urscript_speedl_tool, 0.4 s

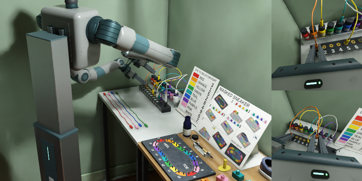R 108 765 2141, 62 67 41, 55 0 -84, 12. L 58 928 2347, 72 66 23, 30 0 -95, 12. Base. Camera 1813, 0 39 92, 100 1 0

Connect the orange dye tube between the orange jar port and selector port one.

speedl(in_tool([0.000, 0.000, -0.001, 0.00, 0.00, 0.00]), a=5) # right
rq_move(254) # right
speedl(in_tool([-0.023, 0.000, 0.023, 0.00, 0.00, 0.00]), a=5) # left
rq_move(255) # left
set_base([0.000, 0.000, 0.000])
